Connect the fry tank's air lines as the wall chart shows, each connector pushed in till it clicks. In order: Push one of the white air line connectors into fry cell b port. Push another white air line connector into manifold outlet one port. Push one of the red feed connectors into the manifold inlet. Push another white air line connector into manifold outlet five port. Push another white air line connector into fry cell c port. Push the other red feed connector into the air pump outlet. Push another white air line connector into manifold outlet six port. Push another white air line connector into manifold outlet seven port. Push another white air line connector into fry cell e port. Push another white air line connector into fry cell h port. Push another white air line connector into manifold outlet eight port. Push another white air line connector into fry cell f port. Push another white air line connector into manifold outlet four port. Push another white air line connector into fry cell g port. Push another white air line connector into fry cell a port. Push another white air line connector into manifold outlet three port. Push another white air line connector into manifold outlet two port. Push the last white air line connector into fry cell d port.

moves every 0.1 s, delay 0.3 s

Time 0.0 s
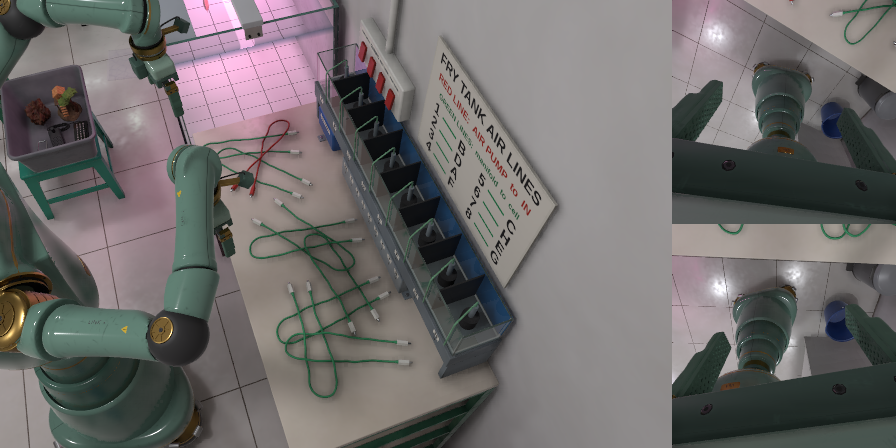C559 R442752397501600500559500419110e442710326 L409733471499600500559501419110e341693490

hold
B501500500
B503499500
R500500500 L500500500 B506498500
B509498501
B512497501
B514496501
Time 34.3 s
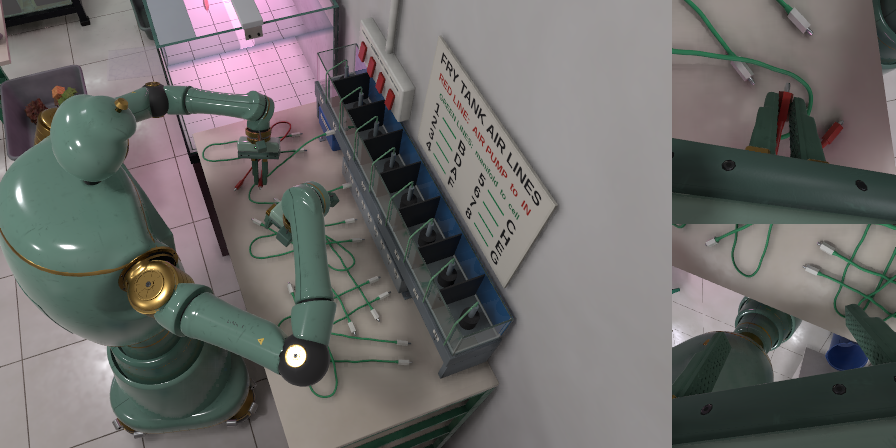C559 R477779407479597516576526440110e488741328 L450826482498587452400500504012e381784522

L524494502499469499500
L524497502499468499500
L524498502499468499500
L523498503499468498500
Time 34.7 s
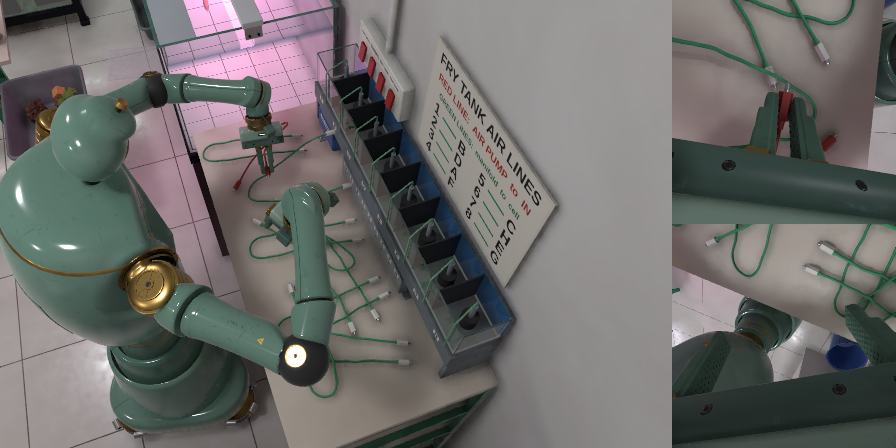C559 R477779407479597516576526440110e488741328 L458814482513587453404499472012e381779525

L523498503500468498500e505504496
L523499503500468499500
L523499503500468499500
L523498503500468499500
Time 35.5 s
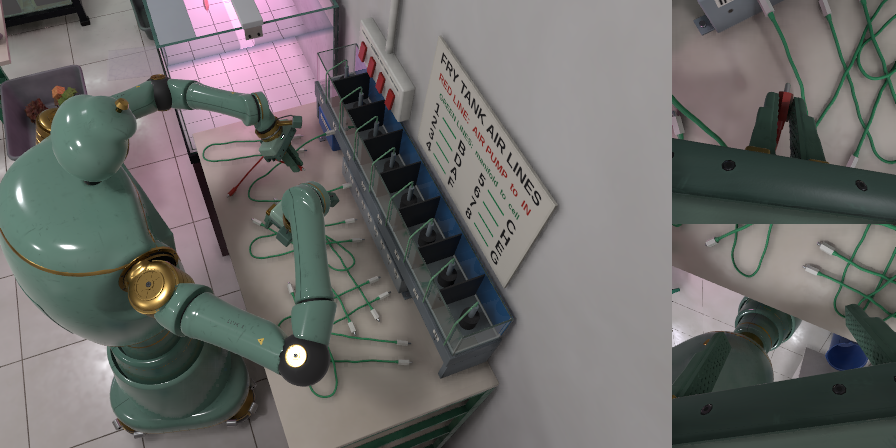C559 R477779407479597516576526440110e488741328 L479813485549586484470499405012e387779522

L522511505501475499500
L521519505501483499500
L517522505501492499500
L513522505
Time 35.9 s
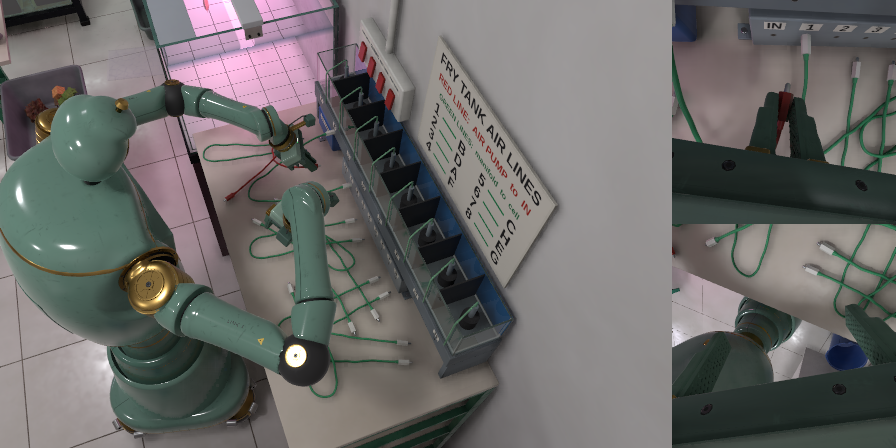C559 R477779407479597516576526440110e488741328 L489813486551586509518499402012e398777514

L510523505500500500500
L510522504
L510521504
L509519503
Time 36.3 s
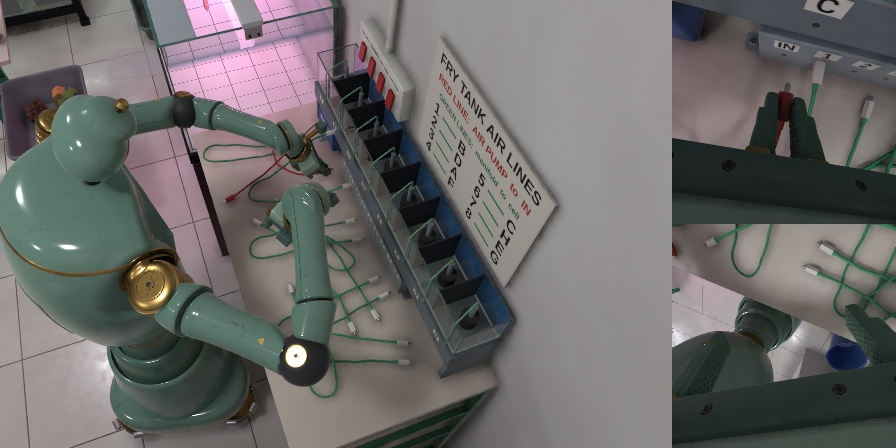C559 R477779407479597516576526440110e488741328 L498822488550585517533500406012e403779507

L504511502
hold
L499500500
hold
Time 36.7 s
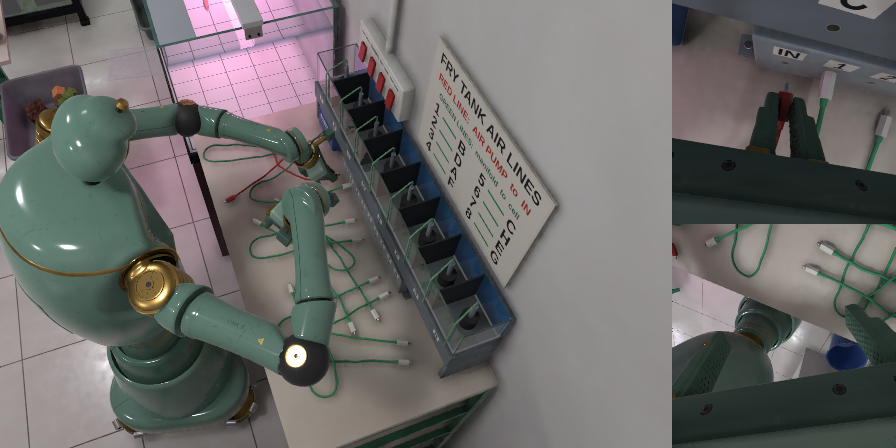C559 R477779407479597516576526440110e488741328 L502831490550585517534500406012e406782502

hold
hold
L500500499
hold
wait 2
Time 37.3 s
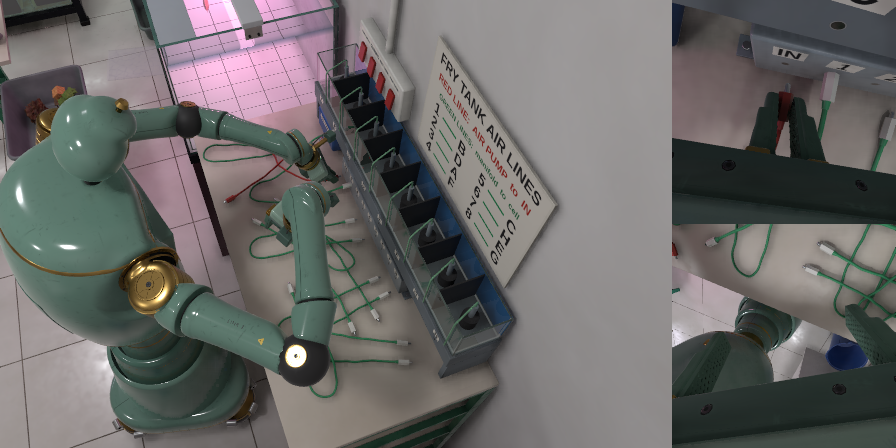C559 R477779407479597516576526440110e488741328 L503832490550585517533500406012e406782501

hold
L501499503500499500500
L504498506
L505498506
L505498504
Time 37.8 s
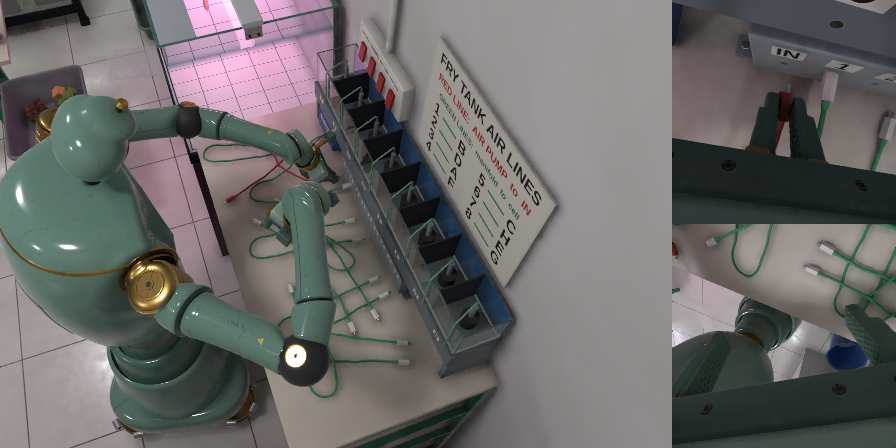C559 R477779407479597516576526440110e488741328 L503832490550585517533500406012e406782501

L505499503
L506499502
L506499502
L507500502
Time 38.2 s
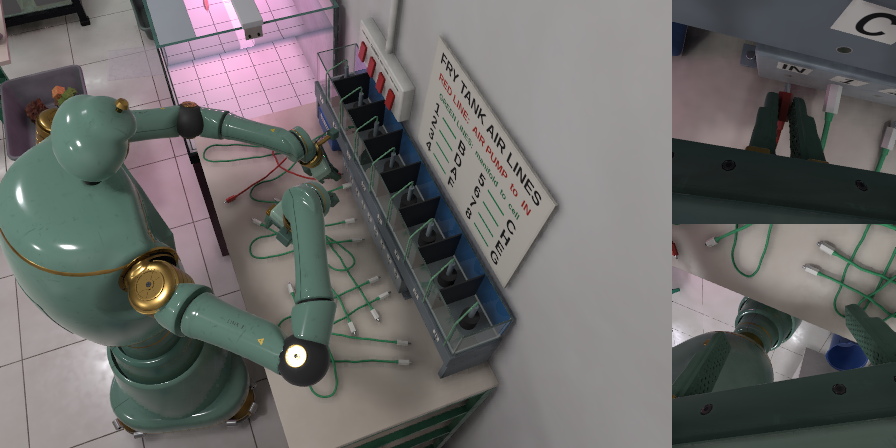C559 R477779407479597516576526440110e488741328 L505832492549585518534500406012e407781500

L508500502
L509500503
L509500502
hold
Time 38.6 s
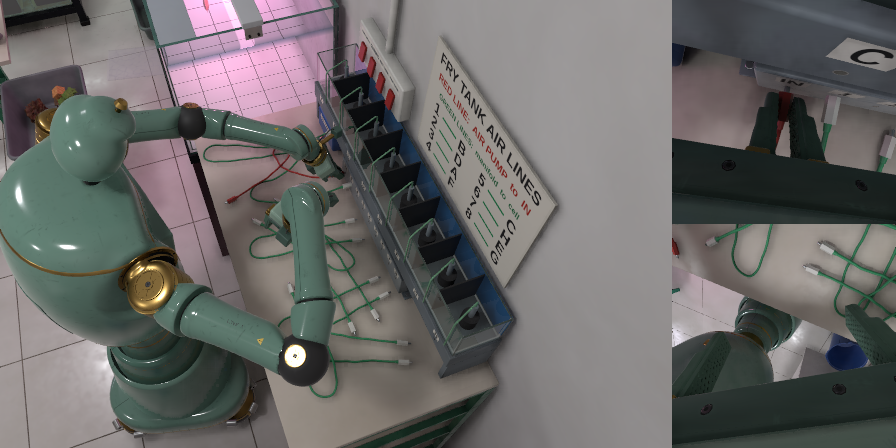C559 R477779407479597516576526440110e488741328 L507831493549585518534500406012e409780498

L502500500
L498500499
L498500498
L498500498
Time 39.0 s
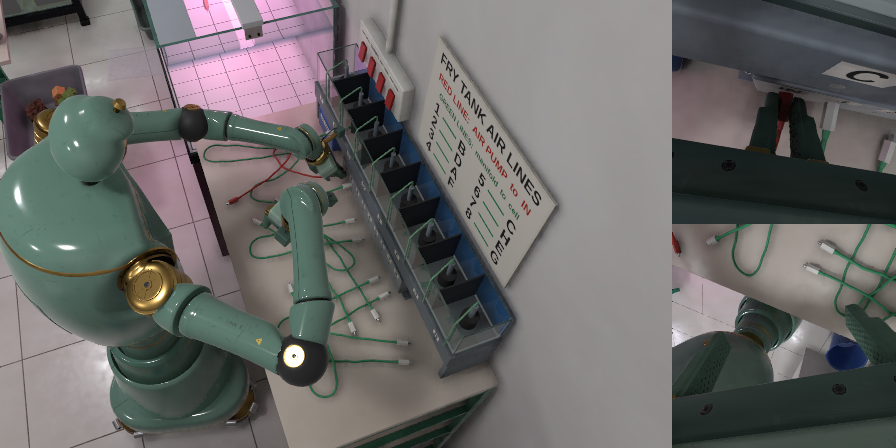C559 R476779407480597516576526440110e488741328 L508831494548586518534500406012e411779496

hold
hold
L499499500500500500500
hold
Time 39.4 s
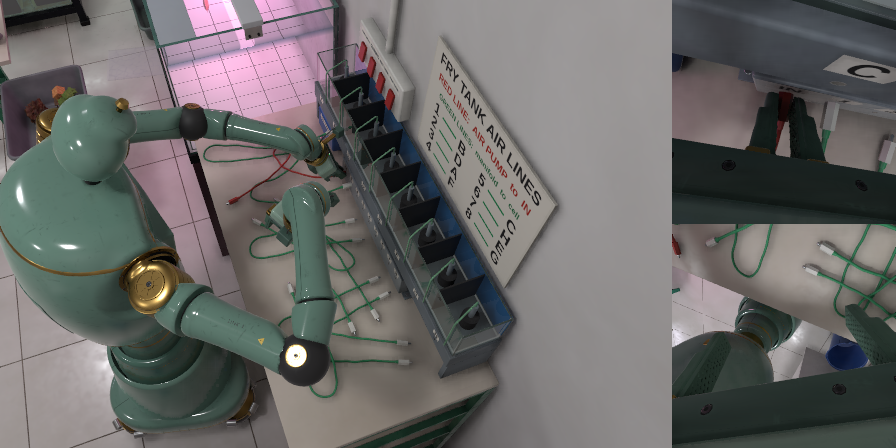C559 R477779407479597516576526440110e488741328 L508831494550585518534500406012e410780497

hold
hold
R508505508502505496491 L499499500500500500514
R518511517503512492472 L498498499
R528518527504519489500 L492489497
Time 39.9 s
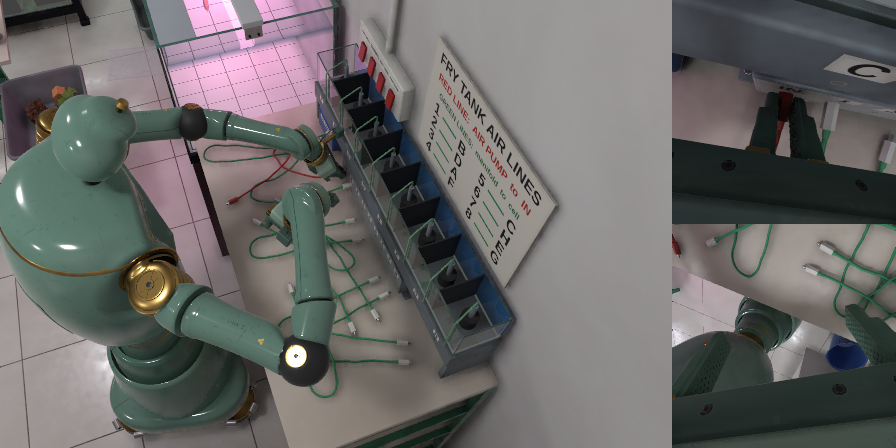C559 R477779407479597516576526440110e488741328 L508831494550585518534500406012e409780497

R537523535505524485480 L486479495
R542526539504526482500 L478470495499501501500
R543526540503527481480 L471464497499502503500
R542527540502527481500 L465461499499504503500
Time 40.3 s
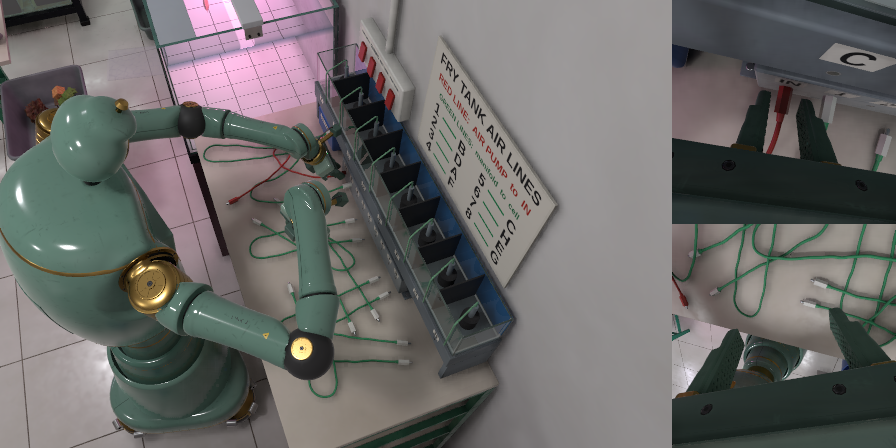C559 R487785416496597522564519426067e490742331 L506828493550585518534500406026e408780499

R540529538501525482489 L460460501499505504500e478484531
R533536532499520484500 L454463502499505504500e475481531
R526543525499516487496 L450466503499505504500
R517548517499511491500 L445470504498505505500
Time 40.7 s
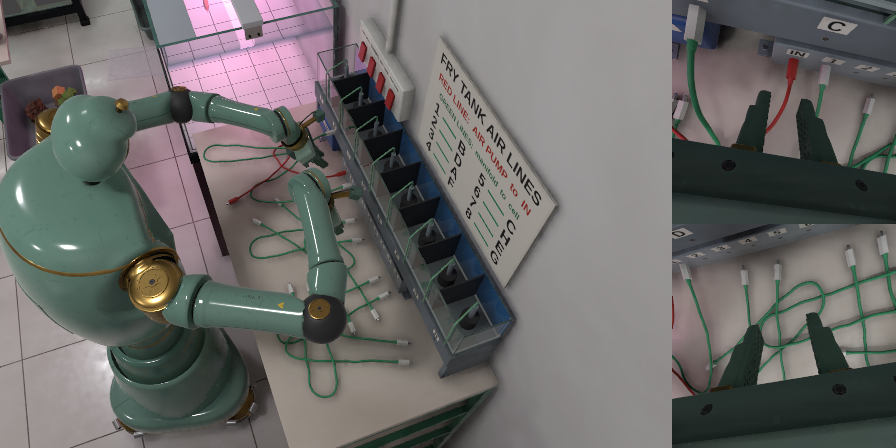C559 R507797432531593518533507406031e496744348 L492812492548586515530500405026e401777510

R509550510500506495500 L441474505498505505500
R505542505500503497500 L440475505499505505500
R503530502500502497500 L440475505500505505500
R501516501 L441474506499506506500
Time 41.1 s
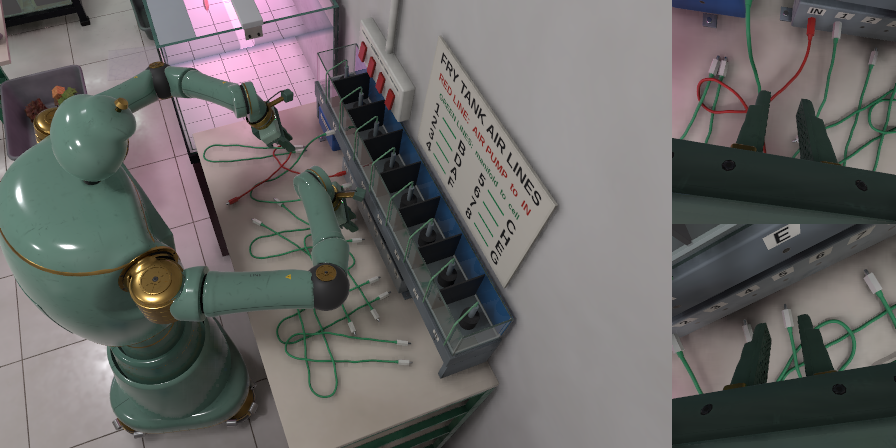C559 R517817442549587507513500401027e498752367 L470798494545589510523500403026e388770524

L442473507499507507500
L445470509499509508500
L449467511499511509500
L454464514499513511500
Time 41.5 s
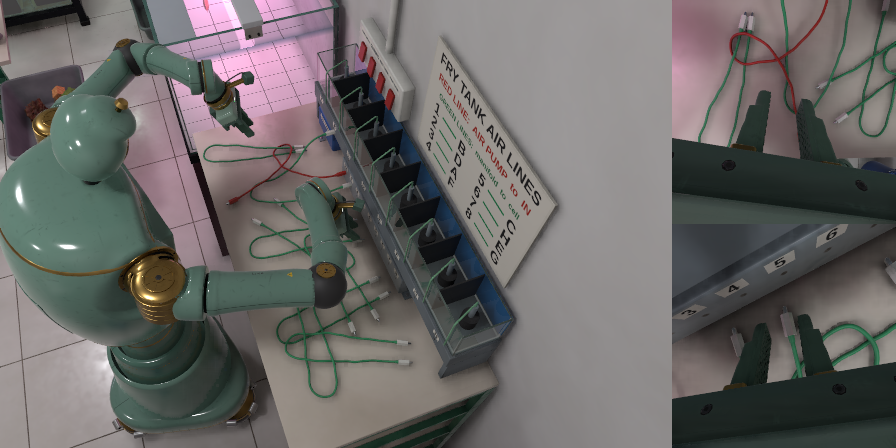C559 R519828443551586505511500401027e497760372 L444787497540592506514500401026e369760535

L459463516500514513500
L468468514500512512500e486478499
L477476510500509509500
L488487506500505505500
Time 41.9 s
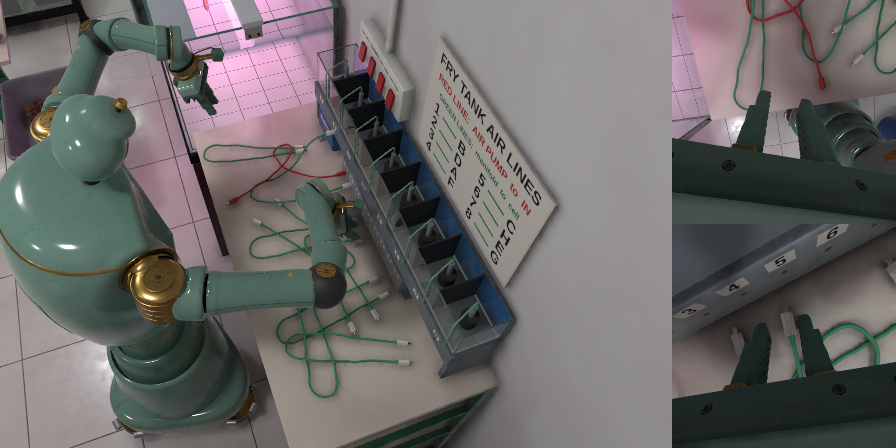C559 R519828443552586506511500401027e497760372 L425774503530595500500500400026e351748538

L496495502500502502500
hold
hold
R502511499500498503500
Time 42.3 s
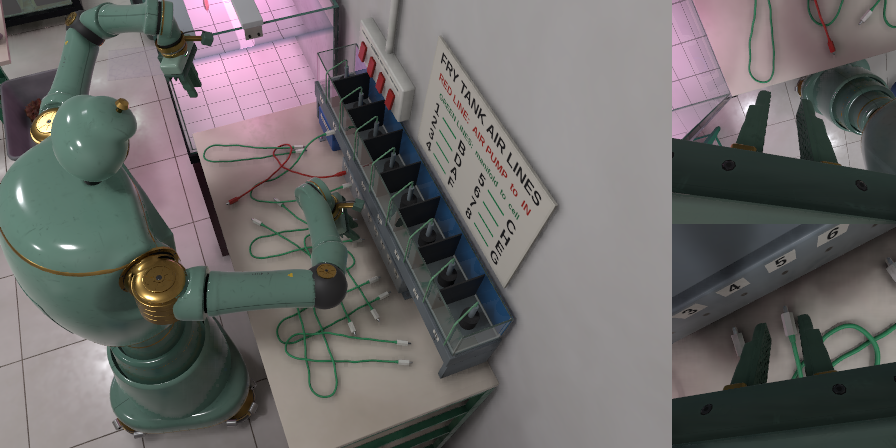C559 R519827443552586506511500401027e497760372 L414764508518598497486499401026e346741538

R504521498499497506500
R504523498
R502519500e498507502
R500511500
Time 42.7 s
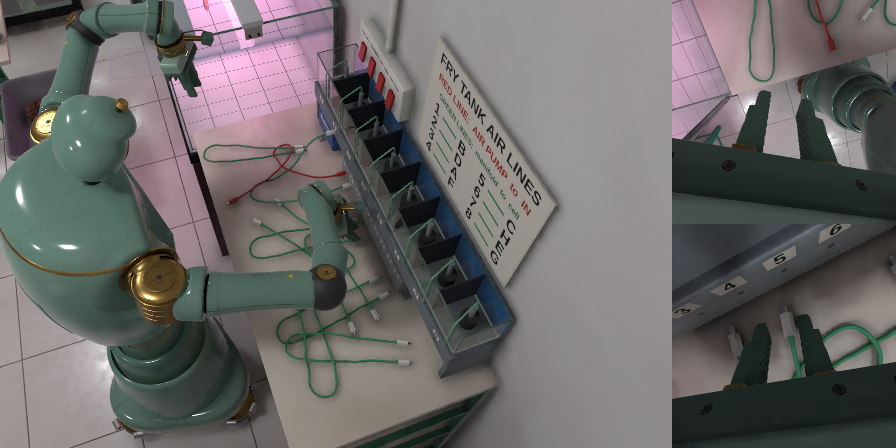C559 R519831443549587506513500401027e497761371 L414764508517598497485499401026e346741538

R500502500
hold
R500499500501500501473
hold
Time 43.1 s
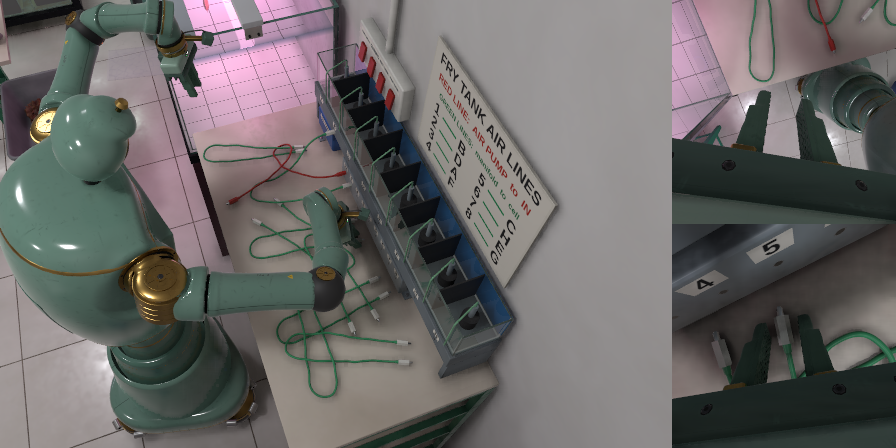C559 R520838443547588506513500401027e496765372 L414764508517598497485499401026e346741538

hold
hold
hold
hold
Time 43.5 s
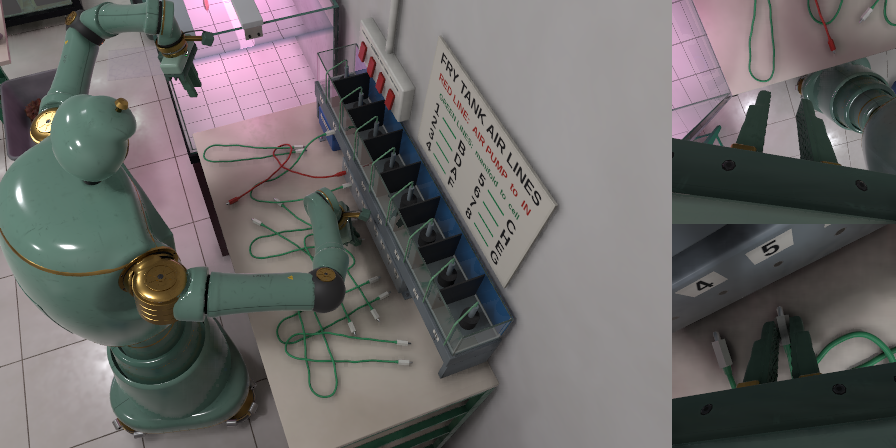C559 R521838443546589507513501401012e496765372 L414764508517599497485500401026e346741538

R497490497500496499500
R496482494500492497500
R500485493501488496500
R503493494501486497500
R503498497501490498500
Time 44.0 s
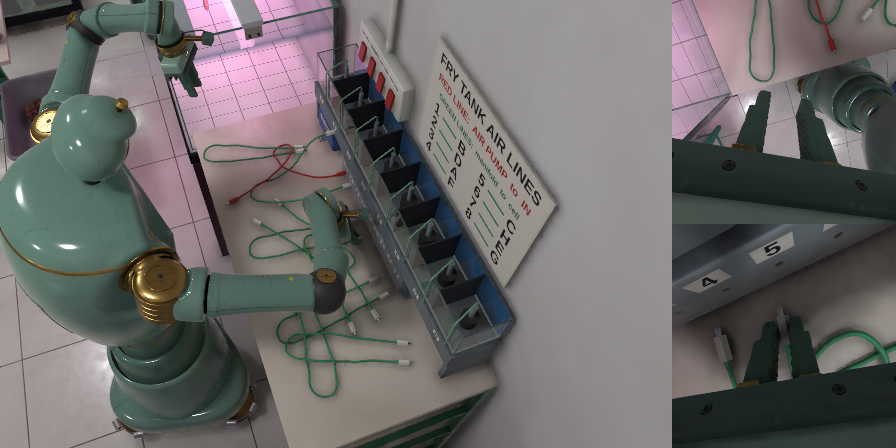C559 R520835442547588509518500402012e497764370 L414764508517599497485499401026e346741538

hold
hold
hold
hold
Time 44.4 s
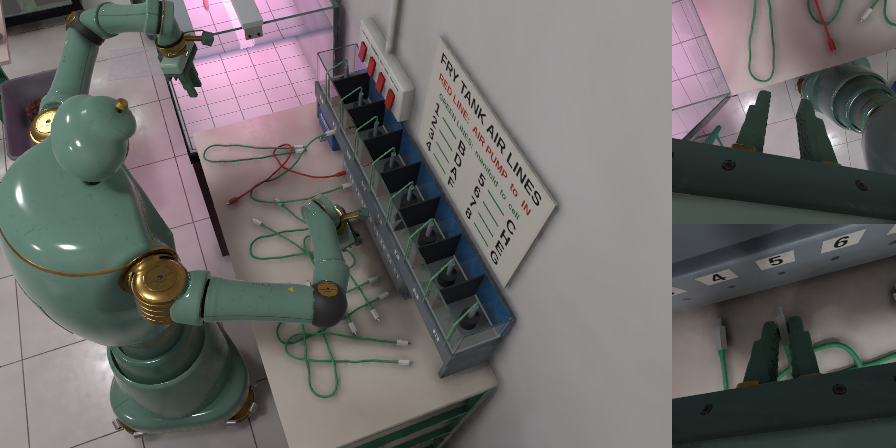C559 R521832440548586517533500406012e497762363 L414764508517599497485499401026e346741538

hold
hold
R504497498
R508494498
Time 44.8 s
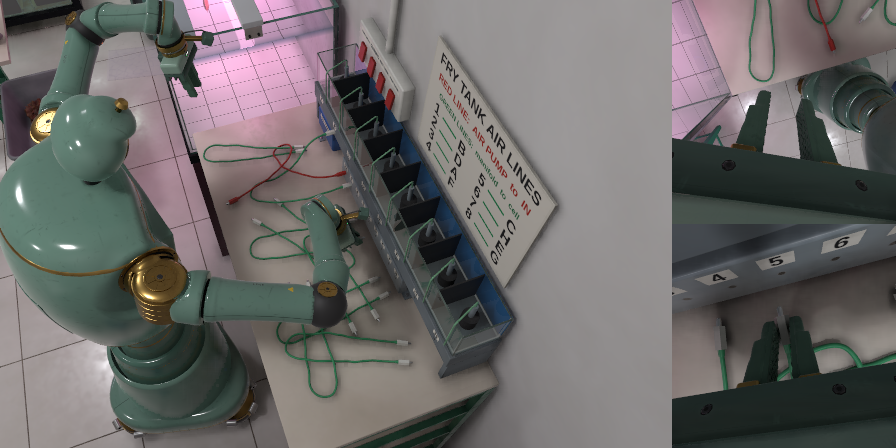C559 R521832440548586517533500406012e497763363 L414764508517599497485500401026e346741538

R509495499
R508496500
R507497501
R507497501
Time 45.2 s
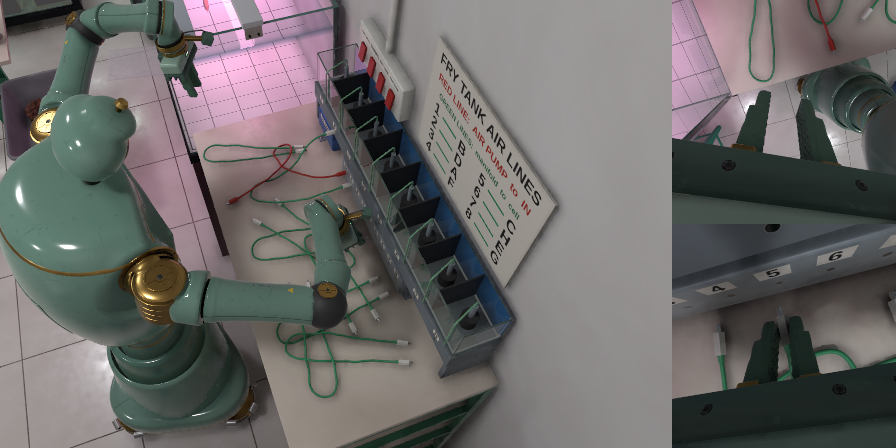C559 R522831440548586517533500406012e497762362 L414764508517598497485500401026e346741538

R507498502
R506499502
R506500502
R507499503
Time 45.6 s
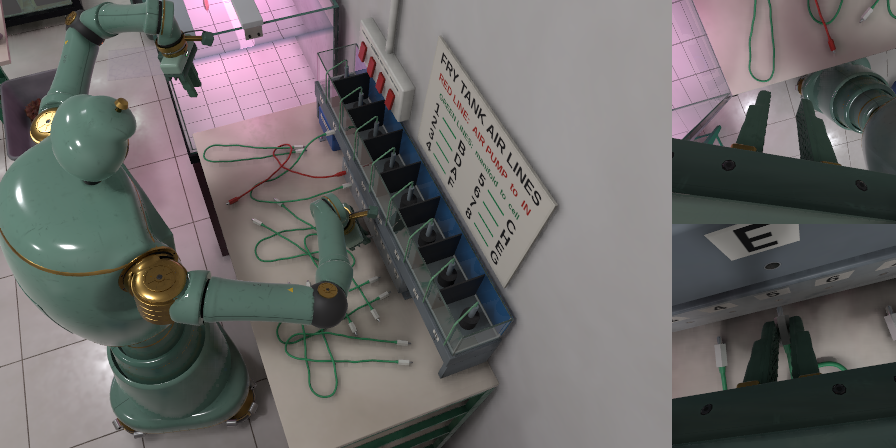C559 R526830440548586517533500406012e497762362 L414764508517598497485500401026e346741538

R510500504
R511501504
R509501504
hold
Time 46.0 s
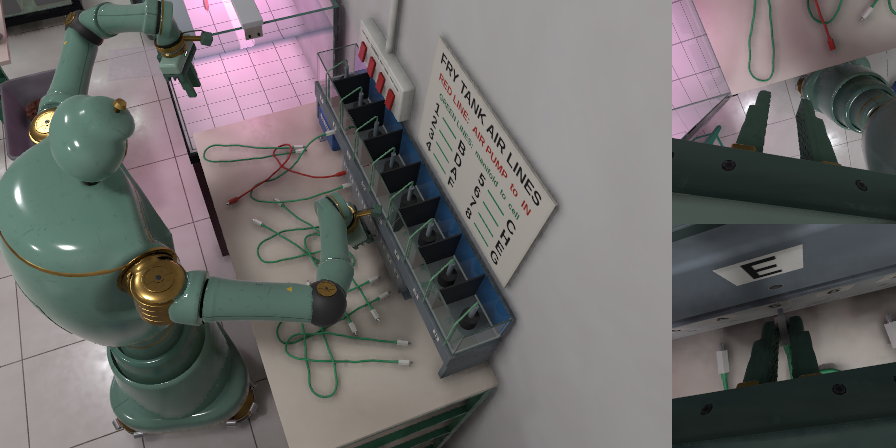C559 R528830441547586517533500406012e497762363 L414763507517598497485500401026e346741538

R503501501501499499500
R500501500
R499501500
hold
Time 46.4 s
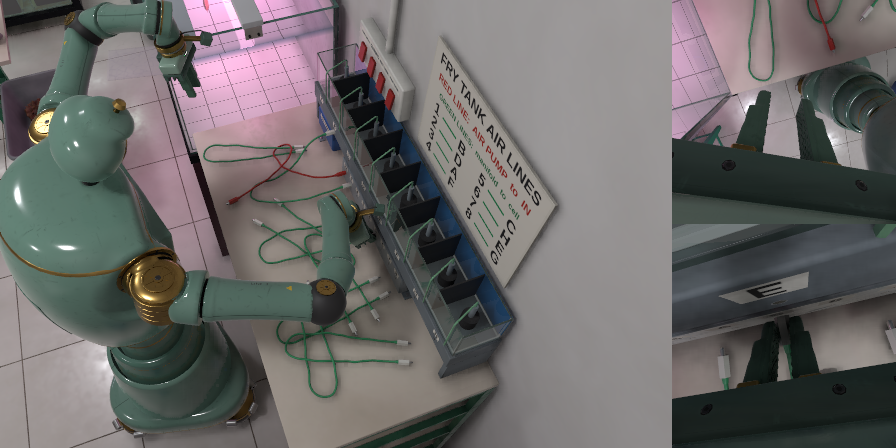C559 R529830441547587517533500406012e497762364 L414763507517598497485500401026e346741538

hold
R498501500
hold
R497501500
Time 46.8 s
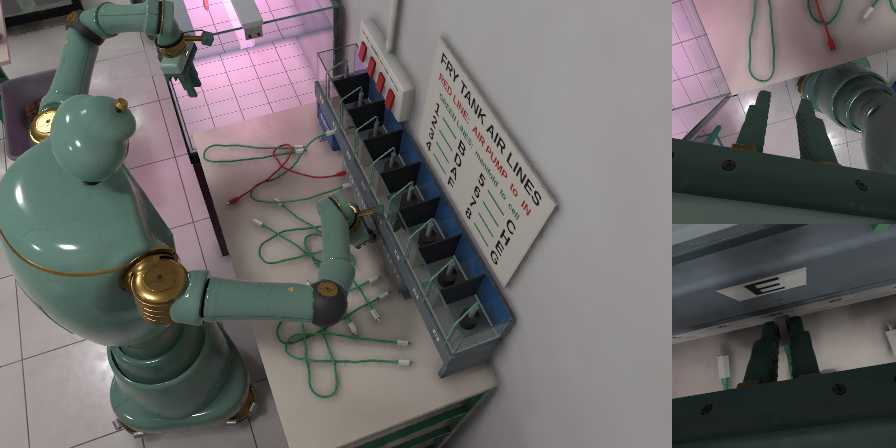C559 R529830441548586518534500406012e497762363 L414764508517598497485500401026e346741538

hold
hold
hold
R499499500500500500500
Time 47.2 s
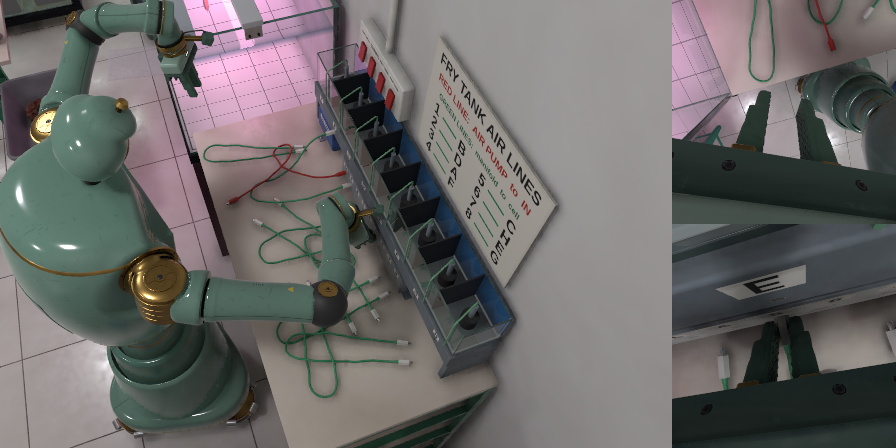C559 R529830441549586518534501406012e497762363 L414764508517599497485500401026e346741538

hold
hold
hold
R499499500500500500515
R499499500500500500514
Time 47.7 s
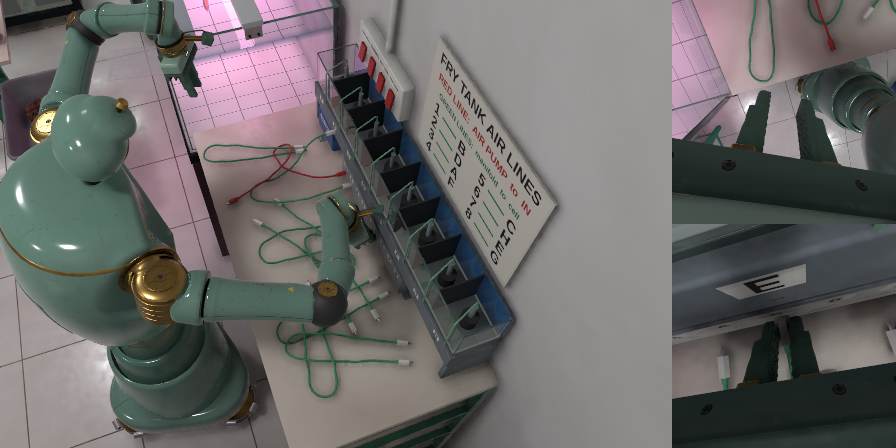C559 R529830441549586518533500406012e497762363 L414764508517599497485499401026e346741538

hold
R500500499
R498496498
R492487496500500501500
R487477496
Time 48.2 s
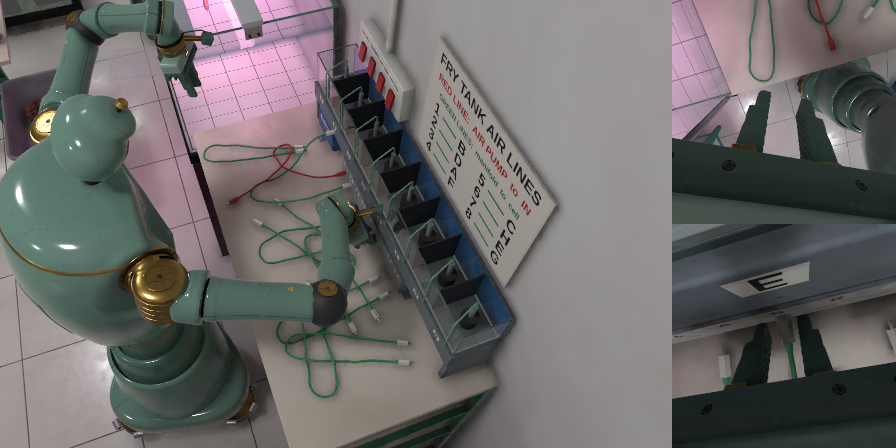C559 R529830441549586518533500406026e497762363 L414764508517598497485500401026e346741538

R484468497499499501500
R484461501499497502500
R484456509498495505500
R484463521495491509500
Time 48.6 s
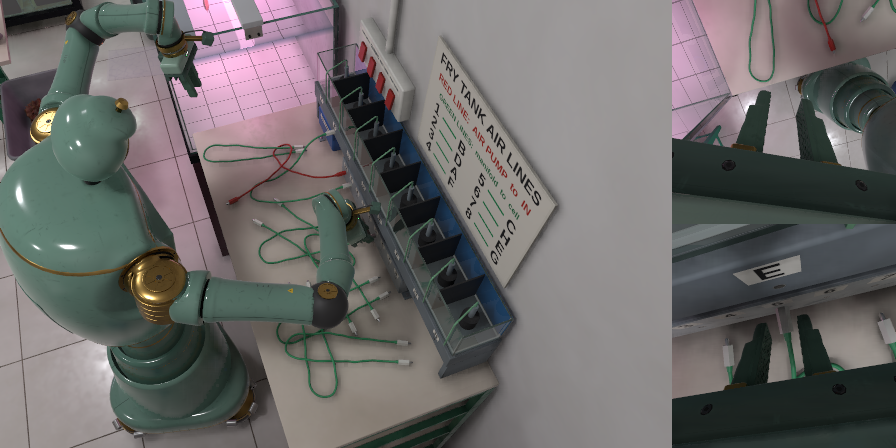C559 R527826440548586518533501406026e497759361 L414764508517599497485499401026e346741538

R485485537493486513500
R490511542492486514500
R496533530495490509500
R500542516498495505500
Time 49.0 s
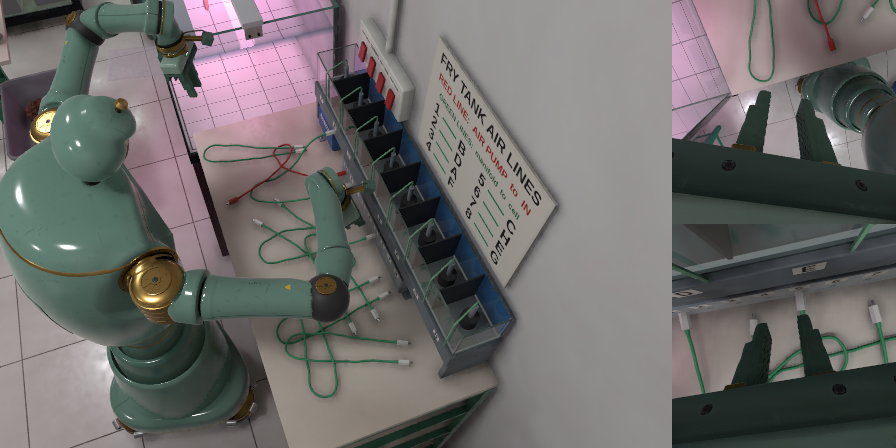C559 R520809443542589519539501408026e498750363 L414764507517599497485500401026e346741538

R502536506499498502500
R501525502500499500500
R500512501
hold
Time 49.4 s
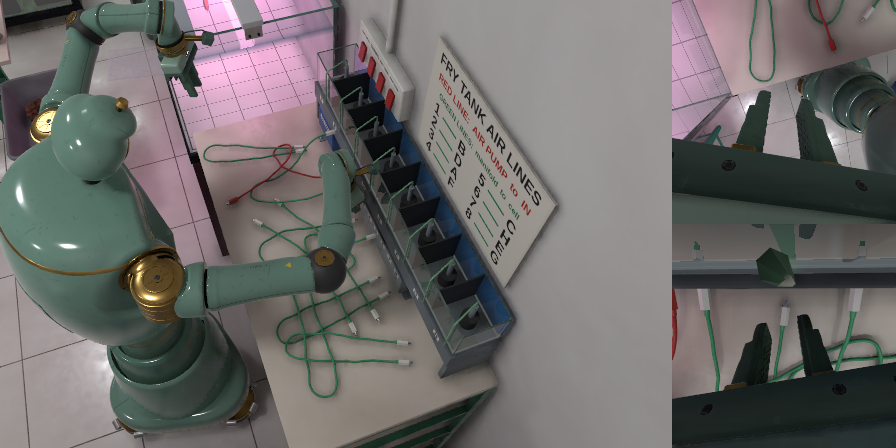C559 R517819458522596515555500416026e496757379 L414764508517599497485500401026e346741538

hold
hold
hold
R499503500502505497500
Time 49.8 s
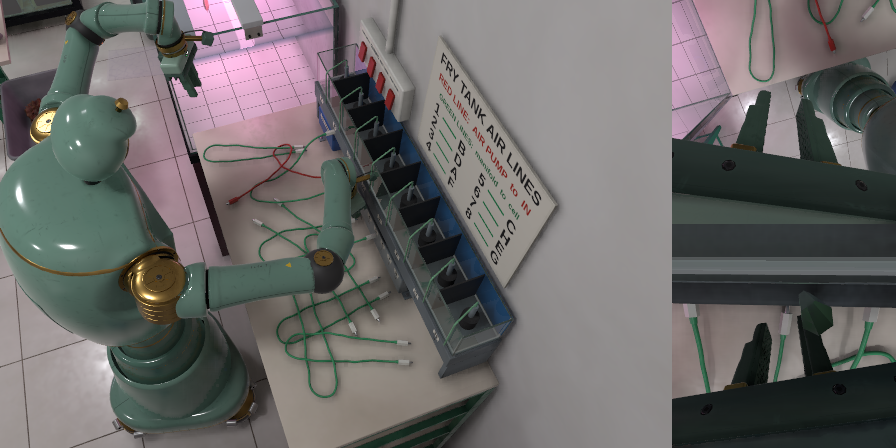C559 R518825459522596515556500417026e496761380 L414764508517599497485500401026e346741538

R498507500504511493500
R498511499505516489500e499502502
R497513500506519487500e498503506
R497515500505518488500e497506509
